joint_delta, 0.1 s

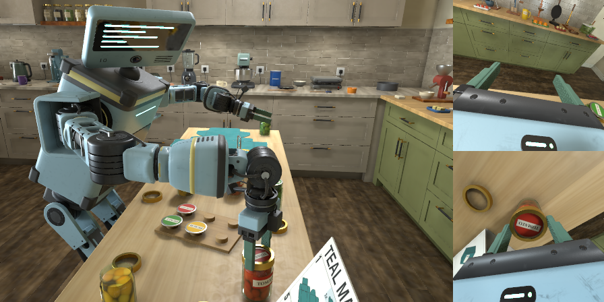R joints 117 50 -92 61 91 -89 -148, 608 -459 107, 0 0 -100, 36 93 0, 72. L joints 111 66 -87 130 14 -66 -97, 588 286 250, 96 2 -27, 2 -100 0, 110. Torso joints 409. Base. Camera 637 -1065 553, -16 93 -32, 99 17 1

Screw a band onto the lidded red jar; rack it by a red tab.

R518501474502515507626486 L505501503501505499497500 T497 B500500500
